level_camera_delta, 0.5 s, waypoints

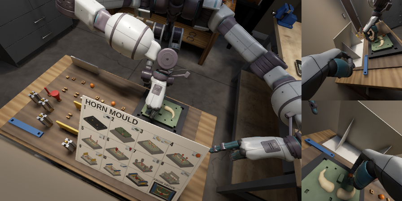R 88 617 351, -2 100 -4, -38 -4 -92, 4, tips 22 41 153, 24 75 155, 9 56 79. L 372 541 148, -14 99 0, 98 14 10, 0, tips 44 -96 117, 40 -136 150, 8 -50 80. Base. Camera 1494, 11 82 56, 99 -13 0

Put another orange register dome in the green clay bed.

R500500500501501500506t500494500i499507500m500499501 L500499500t500499501i500501500m500500500 B500500500
